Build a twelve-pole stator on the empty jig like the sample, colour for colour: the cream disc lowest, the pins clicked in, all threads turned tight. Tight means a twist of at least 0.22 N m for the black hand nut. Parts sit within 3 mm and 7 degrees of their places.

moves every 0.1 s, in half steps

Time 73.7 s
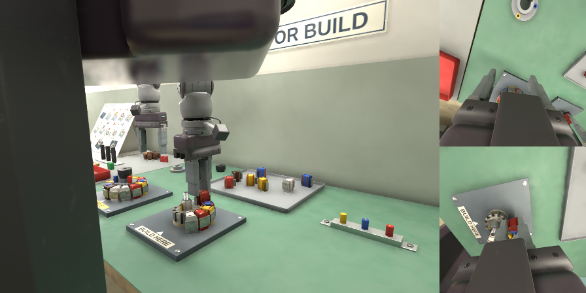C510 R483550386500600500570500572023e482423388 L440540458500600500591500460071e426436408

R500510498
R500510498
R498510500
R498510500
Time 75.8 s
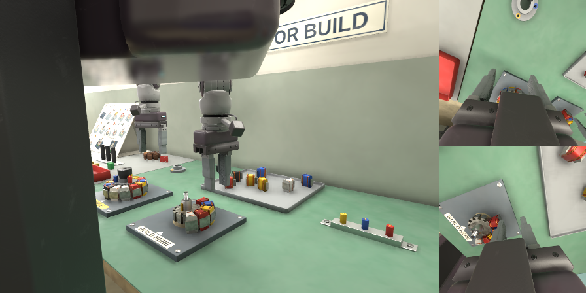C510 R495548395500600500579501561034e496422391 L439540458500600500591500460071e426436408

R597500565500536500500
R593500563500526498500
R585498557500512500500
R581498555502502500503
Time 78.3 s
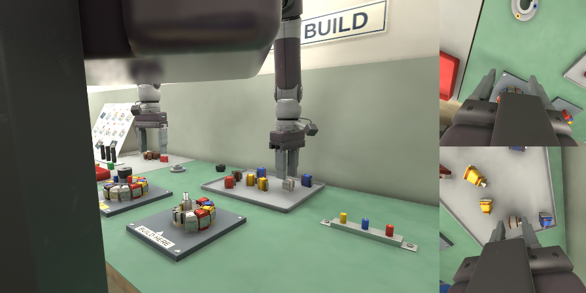C510 R542553426500600500581500558037e529435395 L440540458500600500591500460071e426436408

R498506498
R498510498500502500500
R498510498
R498506498500502500500
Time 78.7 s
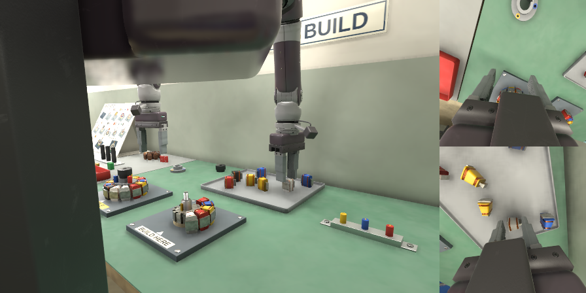C510 R542555426500600500582501557037e529437396 L440540458500600500591500460071e426436408

hold
hold
hold
R500498498500500500477
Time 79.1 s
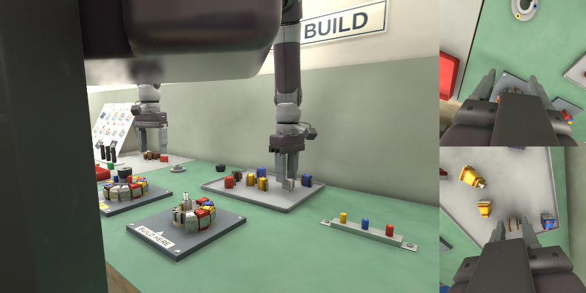C510 R542555426500600500582501557036e529437396 L440540458500600500591500460071e426436408

hold
hold
hold
R494484494
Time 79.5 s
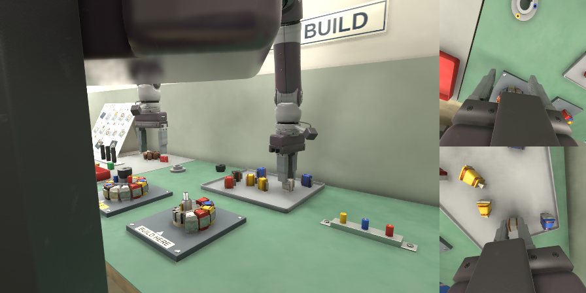C510 R542555426499600499582501557023e529437396 L440540458500600500591500460071e426436408

R488460488
R468444470
R441442443
R419452421
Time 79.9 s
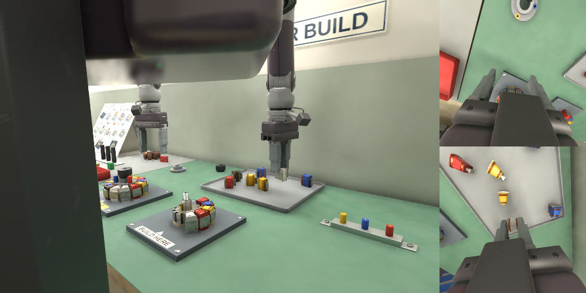C510 R533545418500600500582500557023e525425393 L440540458500600500591500460071e426436408

R403468405500496500500
R399482399498488500500
R401490401498478502500
R403496403498474502500
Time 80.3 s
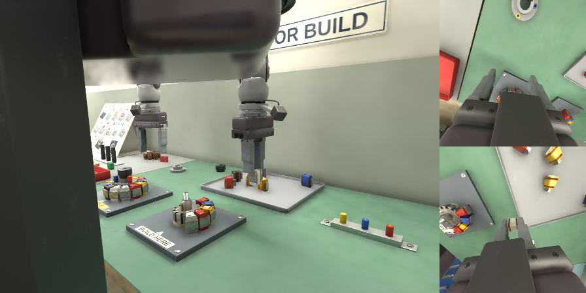C510 R512541398500600500576500566023e513416389 L440540458500600500591500460071e426436408

R405498403500472500500
R405498405500470500500
R407496407498466502500
R411498413498462502500
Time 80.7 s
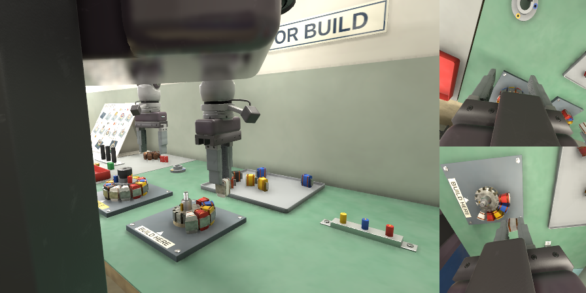C510 R493541378501600500559499581023e493415387 L440540458500600500591500460071e426436408

R415498421498458504500
R421500439498456504500
R426502459498460502500
R440508477500470502500
